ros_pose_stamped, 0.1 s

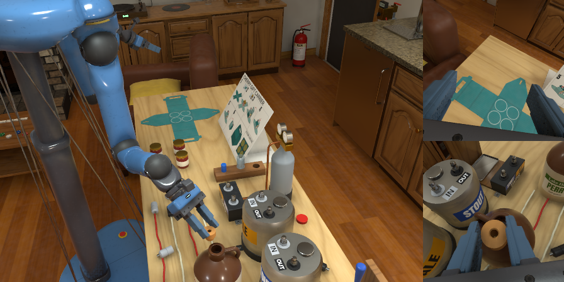R 130 -724 267, 26 -72 -65, -94 -33 0, 33. L 510 373 394, 82 5 -57, 6 -100 0, 94. Base. Camera -236 -1357 1051, 44 71 -56, 83 -55 -5
right_pose: {position: {x: 0.1297, y: -0.7245, z: 0.2674}, orientation: {x: 0.741, y: -0.524, z: 0.344, w: 0.242}}
right_gripper: {position: 0.0334}
left_pose: {position: {x: 0.5104, y: 0.3727, z: 0.3941}, orientation: {x: -0.886, y: -0.027, z: -0.463, w: 0.017}}
left_gripper: {position: 0.0940}
base: {forward: 0.0000, left: 0.0000, turn_left: 0.000}

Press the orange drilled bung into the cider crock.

right_pose: {position: {x: 0.1306, y: -0.7473, z: 0.2651}, orientation: {x: 0.741, y: -0.524, z: 0.344, w: 0.242}}
right_gripper: {position: 0.0306}
left_pose: {position: {x: 0.5106, y: 0.3726, z: 0.3941}, orientation: {x: -0.886, y: -0.027, z: -0.463, w: 0.017}}
base: {forward: -0.0001, left: 0.0000, turn_left: 0.000}
